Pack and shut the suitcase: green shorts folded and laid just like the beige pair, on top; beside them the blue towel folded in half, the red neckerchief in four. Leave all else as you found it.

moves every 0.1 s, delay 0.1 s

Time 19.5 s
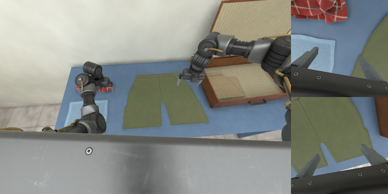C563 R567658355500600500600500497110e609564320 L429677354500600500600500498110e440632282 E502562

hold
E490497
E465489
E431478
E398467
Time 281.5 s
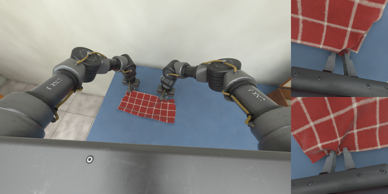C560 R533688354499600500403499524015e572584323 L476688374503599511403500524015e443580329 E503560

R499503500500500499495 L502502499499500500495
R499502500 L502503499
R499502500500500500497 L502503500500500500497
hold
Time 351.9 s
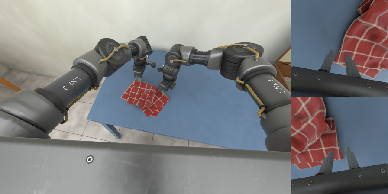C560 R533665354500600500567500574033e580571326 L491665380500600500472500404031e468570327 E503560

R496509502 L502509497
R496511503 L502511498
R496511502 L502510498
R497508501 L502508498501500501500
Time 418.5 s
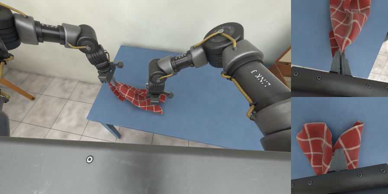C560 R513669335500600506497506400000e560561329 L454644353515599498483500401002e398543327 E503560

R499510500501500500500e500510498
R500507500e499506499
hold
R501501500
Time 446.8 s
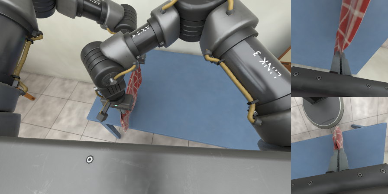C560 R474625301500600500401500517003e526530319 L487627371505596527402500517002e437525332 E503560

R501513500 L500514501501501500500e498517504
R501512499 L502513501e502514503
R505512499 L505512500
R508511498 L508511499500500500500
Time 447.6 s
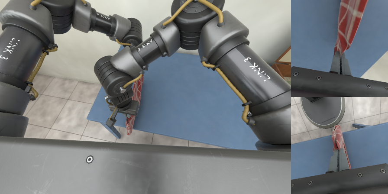C560 R480634300500600501402500518003e528536321 L492636371505596527402500518002e441534334 E503560

R513510497 L512508497
R513509498 L512508497
R513509497 L513508498
R513509497 L512509498
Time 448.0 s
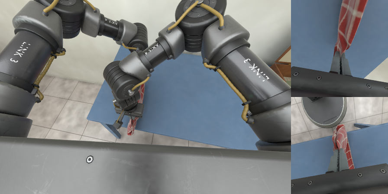C560 R486638299500600501402500518003e532539323 L498640370505596527402500518002e447538334 E503560

R513509497 L512508498
R513509497 L512509497
R512509497 L512509498
R512510497 L512509498
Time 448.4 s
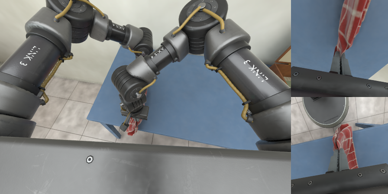C560 R491642298500600501402500518003e536542325 L503644369505596527402500518002e452542334 E503560

R512510498 L511509498e509512499
R512510497e506505502 L511510497e508516499
R512510498e507506502 L511510498e508515500
R512510498 L511509498
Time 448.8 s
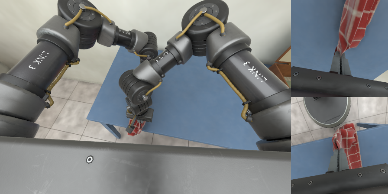C560 R496646297500600501402500518003e539545326 L507648368505596527402500518002e455547333 E503560

R512510497 L511509498
R512511497 L511510498
R511510498 L511510498
R511511498 L511510498e510513497
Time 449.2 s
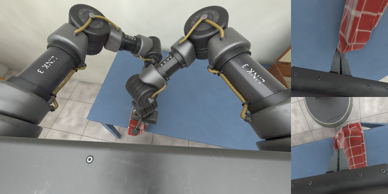C560 R501651296500600501402500518003e542549327 L512652367505596527402500518002e460551332 E503560

R512511497 L510510498e507515497
R511511497 L511510498e509517497
R511511497 L511510498e508514496
R511511498 L511510498e510516496
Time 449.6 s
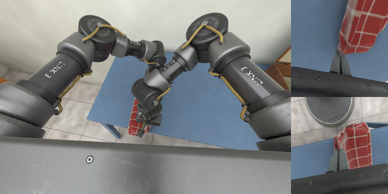C560 R505655295500600501402500518003e544552327 L516656366505596527402500518002e462555331 E503560

R511510498 L510510499e508513495
R511512497 L510511498e510515495
R511512497e513517501 L510511498
R511511498e517523500 L510510498
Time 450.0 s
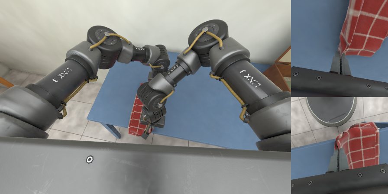C560 R510660295500600501402500518003e549558328 L520661366505596527402500518002e467563329 E503560

R511511498 L511510498
R511511498 L511510498
R511511497 L510510498e511515493
R511511497 L510510498e510516492
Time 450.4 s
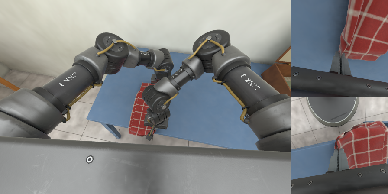C560 R514665294500600501402500518003e554565328 L524665365505596527402500518002e472567326 E503560

R511511497 L510510498e511515492
R511510498 L511510498e512513491
R511510498 L510510498e511512491
R509508498 L509507499e510510492
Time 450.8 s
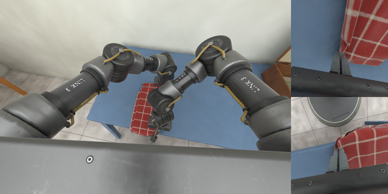C560 R519669293500600501402500518003e558569327 L529669364505596527402500518002e477573322 E503560

R506506498 L506506499
R504504499 L504504499
R502503499
L501503500
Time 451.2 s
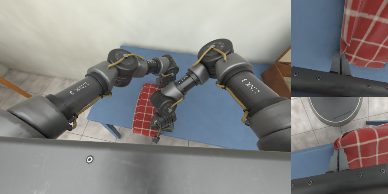C560 R521671293500600501402500518003e560570327 L531670364505596528402500518002e479575321 E503560

hold
hold
hold
R502500500499500500510 L501502500500500500510
R503500500499500500524 L502502499499500500524
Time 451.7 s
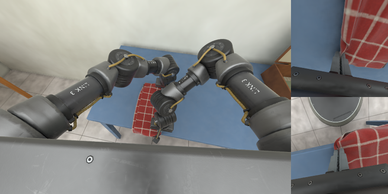C560 R521671293500600501402500518003e560570327 L531670364505596528402500518002e479575320 E503560

R505500499 L504502498
R506500499500500500523 L506500497500500499512
R508500498 L508499496
R510500498 L509500496
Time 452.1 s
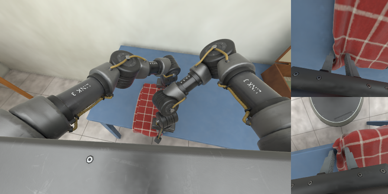C560 R523671292500600500402500518028e562570327 L533671363505596527402500518028e481575319 E503560

R511500498 L511500497e509509491
R510500498e515506499 L509500497e506514492
R508500499e514506498 L505501496e502513495
R506500499500500500503e509503499 L502501498500500500503e500507497
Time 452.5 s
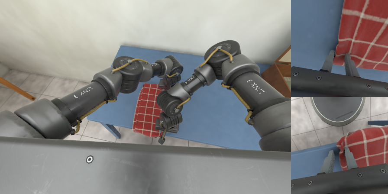C560 R527671291500600500402500518028e568572327 L536671361505596527402500518028e483580316 E503560

R504500499 L501499499e499503500
R503498499500500500504 L501498498501500500504
R502496499 L500496499502500500500
R502495499 L499495499502500500500
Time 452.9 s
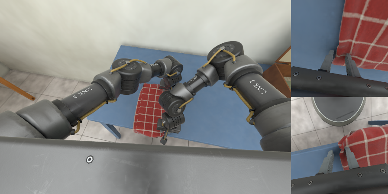C560 R529670291500600500402500518032e569571327 L537670361505596528402500518032e483580316 E503560

R502494499 L499494499502500499500
R502492499 L499493499
R501490498 L499491498501500500503
R501489498500500500503 L499490498502500500500
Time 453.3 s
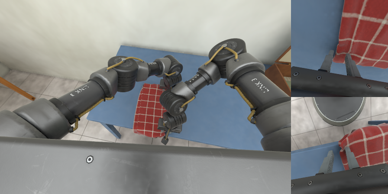C560 R530668291500600500402500518032e570570327 L537668360506595530402500518035e480579318 E503560

R500488498 L500489498
R500488498 L499488499501500500500
R500488498 L499489499501500500500
R501490499 L499490499
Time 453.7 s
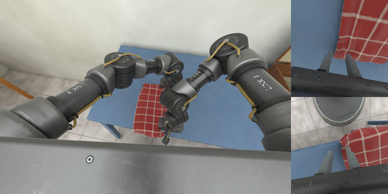C560 R530662290500600500402500518035e569565328 L536663360506594532402500518035e477577321 E503560

R500492499 L499492498501500500500
R500494499 L499494499
hold
hold
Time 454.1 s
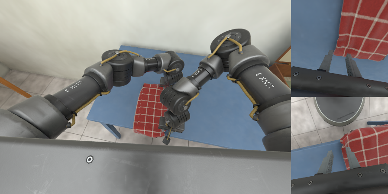C560 R530660290500600500402500518035e568563329 L536660359506594533402500518035e476576322 E503560

R500500500
hold
L500499499
R499496500e499495500 L500496499e499497500
R499491500e499489500 L500491500e499491500
R500484500e500483500 L500484500e500484500
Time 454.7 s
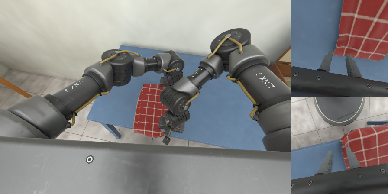C560 R530660290500600500402500518035e568563329 L536660359506594533402500518035e476576322 E503560

R500479499e500479500 L500478500e500479501
R500473499e500474501 L500473499e499476502
R500474500e500474501 L500475500e499477501
R500477500e500477500 L500478500e499478500
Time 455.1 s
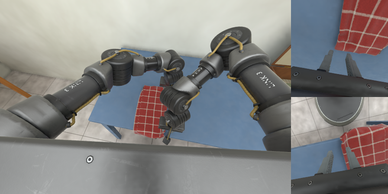C560 R530658290500600500402500518035e567559329 L536659359506594533402500518035e475574322 E503560

R500479500e500478500 L500478500e500478500
R500479500e500478500 L500478500e500478500
R500479499e501479500 L500479500e500479500
R500478499e501479500 L500479500e500478500
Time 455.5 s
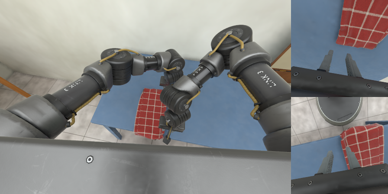C560 R530658290500600500402500518035e567560329 L536659359506594533402500518035e475574322 E503560

R499478500e501478500 L500478500e500478500
R500477500e500477500 L500476500e499477500
R500477500e500477500 L500476500e499477500
R500478499e500478500 L500478500e500477500
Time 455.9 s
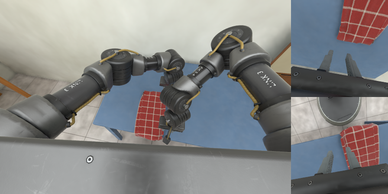C560 R530658290500600500402500518035e567560329 L536659359506594533402500518035e475574322 E503560

R500478500e500478500 L500478500e500477500
R500478500e500478500 L500478500e500478500
R500481500e501481500 L500481499e500480500
R500487500e501486499 L500487500e500484498
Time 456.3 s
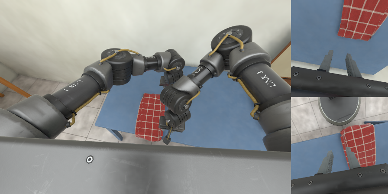C560 R530658290500600500402500518035e567561329 L536659359506594533402500518035e476575322 E503560

R500494500 L500494500e500493498
Le500499499
hold
hold
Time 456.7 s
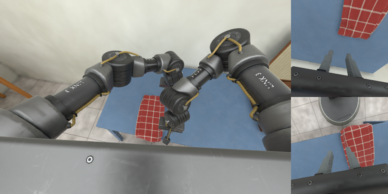C560 R530660290500600500402500518035e568563329 L536661359506594533402500518035e476576322 E503560

L500499500
hold
B492500500
B478500500
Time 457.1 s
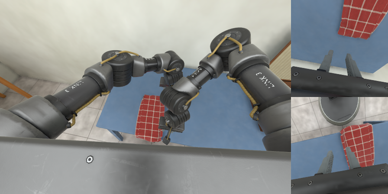C560 R530660290500600500402500518035e568562329 L536660359506594533402500518035e476576322 E503560

B461500500
B450500500
B444500500
R499498493 B443500500
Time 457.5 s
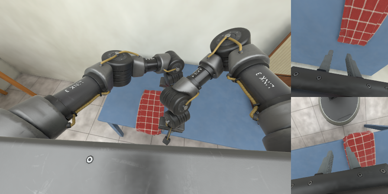C560 R530660289500600500402500518035e567562328 L536661359506594533402500518035e476576321 E503560

B450500500
B463500500
B480500500
hold
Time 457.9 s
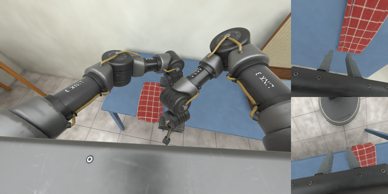C560 R530660290500600501402500518035e567562331 L536660360506594534402500518035e476576324 E503560

hold
hold
hold
hold
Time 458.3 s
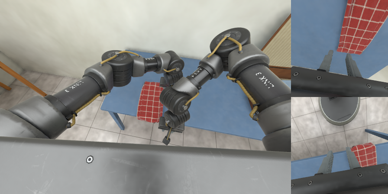C560 R530660289500600500402500518035e567562328 L536661359506594533402500518035e476576321 E503560

R500499499500502500503 L496499497500498499503
R500500501500504501505 L491500498500496498505
R500501504501507502500 L484501498499493497500
R500502504501509502503 L479501497498491495503
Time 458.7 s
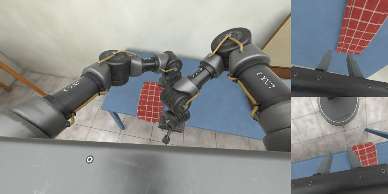C560 R530660290499600500402499521040e568562329 L534660359506594534401502514040e473577323 E503560

R500502503501511502500 L476501494498489494500
R500502503501512502503 L473502491498488494503
R500503504501513503500 L474502491498487494500
R500504505501513503503 L474503492498486493503
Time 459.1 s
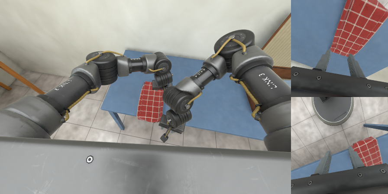C560 R530661292496600502408495539046e573564329 L523661356509594532401511496046e458581327 E503560

R500505504501513503500 L476504493498486493500
R500506504501513503504 L477505492498487493504
R500507504502513503500 L478504492498487494500
R500507504502513502503 L479505491498487494503
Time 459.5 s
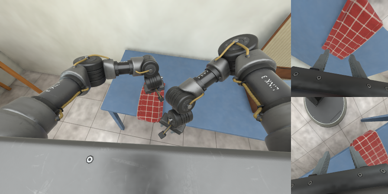C560 R530663293492600504416491553053e576566327 L514662352512594532404520479053e447585326 E503560

R500507505501513502500 L481506492498487494500
R500508506501513503503 L481507492498487493503
R499509505501513503500 L481507492498487493500
R499509504501513503504e507509497 L483507492499486493504
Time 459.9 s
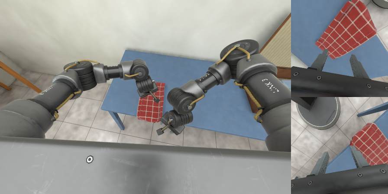C560 R530667295490599508429487569059e580571326 L505665349515594532413528459059e434592324 E503560

R499509505501513503500e506507497 L484507491499486493500
R500510505502513503503 L485508491498487494503
R500511504502513503500 L486508492498487494500
R500512505501514503503 L486509491498487493503
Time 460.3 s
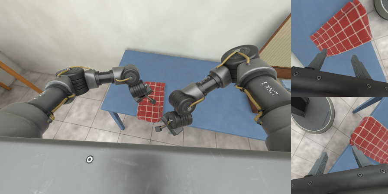C560 R530671298488598512444483581066e583575325 L499668345517593533426535442066e425597321 E503560

R499512506501513503500 L487509491498487493500
R499512505501513503503 L488510491498487493504
R499512505501513503500 L489510491498487493500
R499512505501513502504 L490510492499487494503
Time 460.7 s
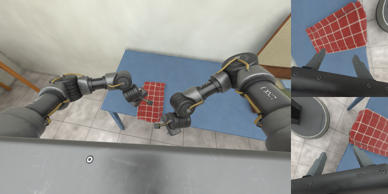C560 R529676299486598515459480589072e585579323 L495672342520592534440539430073e419601317 E503560

R500512505501513502500 L491510492499487494500
R499513505502513503503 L491511491498487493503
R499514506502513503500 L491511491498487493500
R499514505501513503503 L492511491498487493504
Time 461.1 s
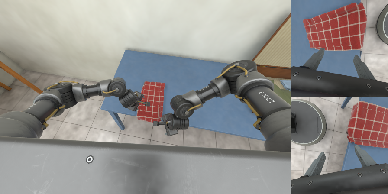C560 R529682302486597520479477595079e588586319 L490677338522590536460542419079e410607309 E503560

R499513505501513503500e503511494 L494512490498487493500
R499514506501513503504 L494512491498487493503
R498514506501513503500 L495512491499487493500
R499514506501513503503 L495513491499486494503e489509485
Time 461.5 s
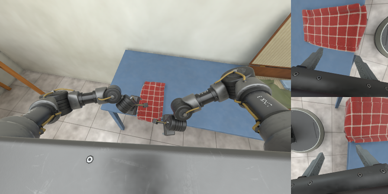C560 R528687305486596524498476597086e589591316 L488681334524589538481543412086e405612302 E503560

R499514505502513503500 L496513490498486494500
R499514505503512503500 L497513491499488493500
R498515506506509501500 L497515491502493495500
R497515508509505499504 L499516491506498498504
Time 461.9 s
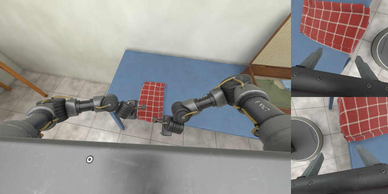C560 R528694307488594530515471595089e590598313 L486688331525587542499543410089e401616297 E503560

R494516509512502498500 L501518492509501500500
R494518510514501498500 L501521492510503500500
R493520510515500498500 L503524492510504500500
R492521510515500497505 L505527493511504501505
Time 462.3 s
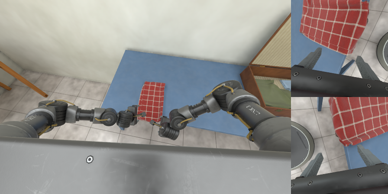C560 R526700311491589545516456589093e585602311 L487695328526582550496553415093e402617296 E503560

R490521511515500497500 L507529492511504501500
R489521511515500497500 L508530492511504501500
R489519509514499498500e465516489 L508527492510504500500e528515492
R490517508512499498500e484523481 L508524492508503500500
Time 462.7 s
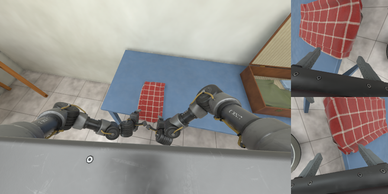C560 R521710315494576565514436576098e567609308 L490708324528574561490566426098e414623293 E503560

R493514506509500498500e500525477 L506518495506502500500
R498510504506500499500e506522478 L505513496505502501500
R500504502503500500500e504512488 L503507498
R500501501
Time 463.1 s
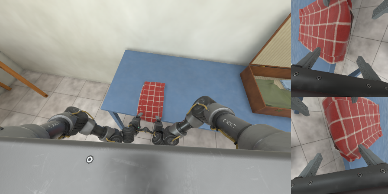C560 R519714317495570572512429570098e567617300 L492714322529569566487571431098e420627290 E503560

hold
hold
hold
hold
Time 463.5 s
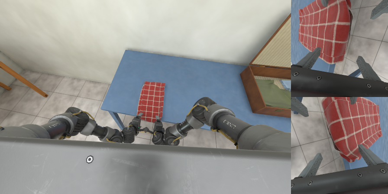C560 R519714317495570572513429570098e568617300 L492714322529569566487571431098e420627290 E503560

R501501501500500500503 L501501501500500500503
R501503503500500500504 L502502503500500500504
R502505505 L503504505
R503506507 L503506507
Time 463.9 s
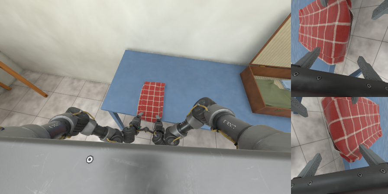C560 R519715318495570572513429570102e568618300 L492715323529569566487571431102e420627290 E503560

R504507509 L504507508
R504507510500500500505 L505507510499499500505
R504506511 L505506511
R503504511 L504505512
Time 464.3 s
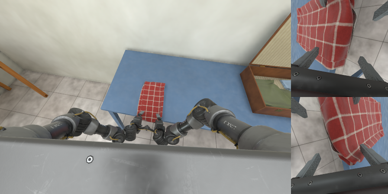C560 R521718323495570572513429570107e568619299 L494718328529570565488571430107e423628290 E503560

R503502512 L503504512
R503501512e505501499 L504503513
R504500514e508502497 L504503515
R503500514e508503496 L503503516
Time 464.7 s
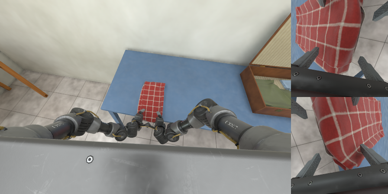C560 R522719327495570572513429570107e570619298 L496719332529570565488571430107e425628290 E503560

R502499512e507502497 L502502512
R501499506500500500489e505502498 L501500507500500500489
R500495500e505501499 L500496499
R499492495501500500480e505500500 L498493492500500500483
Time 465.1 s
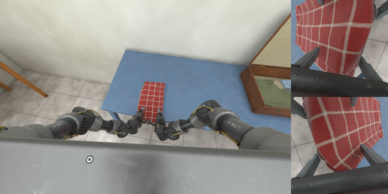C560 R523718331495570572513429570101e573619297 L496719336529570565488570430096e427627291 E503560

R498493492e504500499 L497494487
R498495492500500500487e503502498 L497496486500500500488
R498497491e502502497 L498496487
R499498491500500500487e501503496 L498495487500500500486
